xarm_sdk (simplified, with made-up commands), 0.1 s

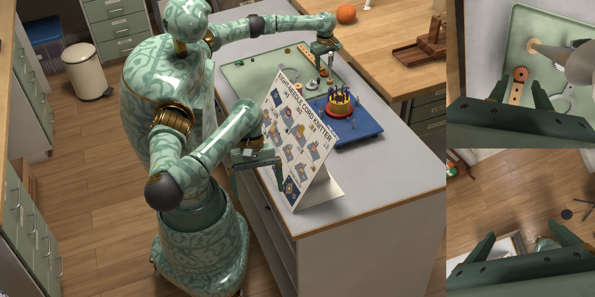R 344 -399 283, 10 -41 -91, -96 -26 1, 110. L 540 530 51, 0 0 -100, -89 -45 0, 48. Base. Camera 482 -1248 1241, -18 71 -68, 98 13 -12
right.set_servo_cartesian([344.5, -399.1, 283.1, 179.2, -24.6, -74.3])
right.set_gripper_position(850)
left.set_servo_cartesian([540.0, 529.5, 51.2, 179.8, 0.1, -63.4])
left.set_gripper_position(369)
base.move(0.0, 0.0, 0.0)

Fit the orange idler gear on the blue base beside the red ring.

right.set_servo_cartesian([344.5, -399.0, 283.1, 179.2, -24.6, -74.3])
left.set_servo_cartesian([540.9, 527.4, 40.7, 179.8, 0.1, -63.4])
base.move(0.1, -0.1, 0.0)
